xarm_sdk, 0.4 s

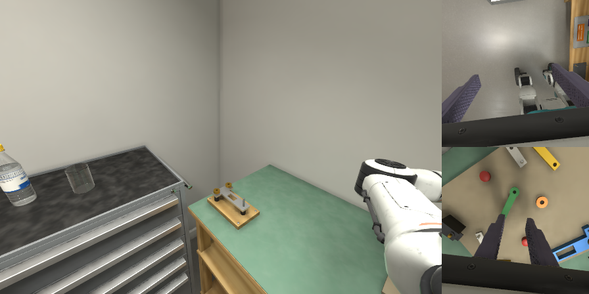R -57 -723 55, 0 0 -100, -77 63 0, 37. L 409 163 319, 0 0 -100, 0 -100 0, 128. Base. Head -40 25. Camera 140 -59 560, 70 -58 -42, -64 -77 0
right.set_servo_cartesian([-57.5, -723.4, 54.9, 180.0, 0.1, -129.3])
right.set_gripper_position(248)
left.set_servo_cartesian([408.6, 163.4, 319.0, 180.0, 0.1, 0.1])
left.set_gripper_position(850)
base.move(0.0, 0.0, 0.0)
head.move(-39.9, 25.1)

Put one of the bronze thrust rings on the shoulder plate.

right.set_servo_cartesian([-57.0, -723.4, 54.8, 180.0, 0.1, -129.3])
left.set_servo_cartesian([409.3, 163.3, 318.7, 180.0, 0.0, 0.1])
base.move(-62.0, 0.0, 0.0)
